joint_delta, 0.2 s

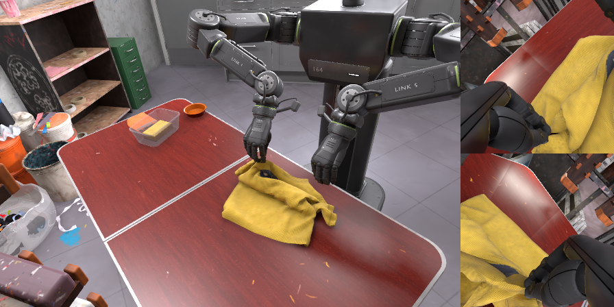R joints 105 33 -117 120 51 -63 93, 490 -62 100, 0 0 -100, 99 15 0, 0, tips 12 36 105, 18 42 105, 3 42 105, -11 38 102, -23 40 92. L joints 106 42 -119 124 49 -61 89, 484 106 99, 0 0 -100, -99 16 0, 0, tips 11 -38 104, 18 -42 105, 3 -41 105, -11 -42 102, -24 -43 92. Torso joints 572. Base. Camera 1036 291 619, -60 -52 -60, -59 80 -10

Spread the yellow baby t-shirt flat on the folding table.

R522504515494540496476500t507538476i497478488m501489494r500500500l500500500 L522498515488543493481500t503486494i499507496m500503498r500500500l500500500 B500500500
